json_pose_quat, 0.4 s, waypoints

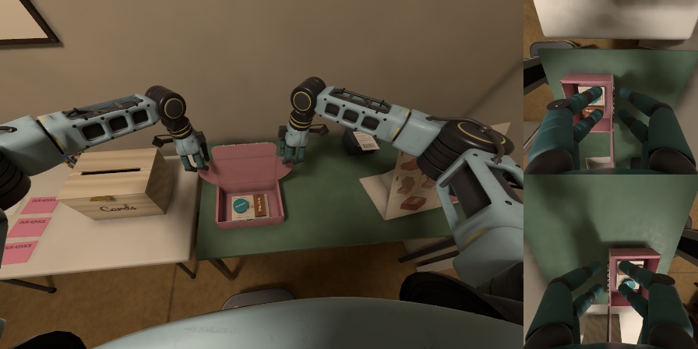R 526 -156 209, -1 10 -99, -100 4 1, 22, tips 19 -19 131, 19 19 131, -19 19 131, -19 -19 131. L 537 131 209, -2 -11 -99, 100 -4 -1, 22, tips 19 19 131, 19 -19 131, -19 -19 131, -19 18 131. Base. Head -8 55. Camera 127 -10 703, 56 -8 -82, -14 -99 0
{"right": {"position": [0.526, -0.156, 0.209], "rotation": [0.032, -0.692, 0.720, 0.040], "gripper": 0.022, "thumb": [0.019, -0.019, 0.131], "index": [0.019, 0.019, 0.131], "middle": [-0.019, 0.019, 0.131], "ring": [-0.019, -0.019, 0.131]}, "left": {"position": [0.537, 0.131, 0.209], "rotation": [0.032, 0.720, 0.692, -0.043], "gripper": 0.022, "thumb": [0.019, 0.019, 0.131], "index": [0.019, -0.019, 0.131], "middle": [-0.019, -0.019, 0.131], "ring": [-0.019, 0.018, 0.131]}, "base": [0.000, 0.000, 0.000], "head": [-0.137, 0.960]}

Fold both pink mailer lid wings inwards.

{"right": {"position": [0.526, -0.153, 0.188], "rotation": [0.040, -0.689, 0.722, 0.038]}, "left": {"position": [0.537, 0.128, 0.188], "rotation": [0.037, 0.719, 0.693, -0.039], "gripper": 0.021, "thumb": [0.019, 0.018, 0.131], "index": [0.019, -0.019, 0.132], "ring": [-0.019, 0.019, 0.131]}, "head": [-0.136, 0.960]}
